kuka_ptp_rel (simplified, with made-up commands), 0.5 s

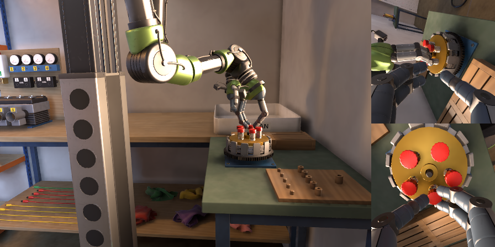R joints -50 3 95 -38 -87 -106, 402 62 969, 0 0 -100, -91 42 0, 10, tips 0 -14 144, 12 14 146, -12 11 146. L joints 23 -13 110 20 -108 -97, 361 175 1015, 9 -87 -48, -20 46 -87, 20, tips 0 19 146, 12 -18 146, -12 -18 147. Torso joints 811. Base. Camera 296 -873 1167, -13 97 -20, 99 12 -3

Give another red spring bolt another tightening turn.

R: PTP_REL {A1 0.53, A2 4.25, A3 -5.37, A4 0.16, A5 -13.50, A6 17.78}
R: GRIP(0.0)
L: PTP_REL {A1 -0.06, A2 0.07, A3 -0.08, A4 0.00, A5 0.01, A6 0.06}
L: GRIP(20.4)
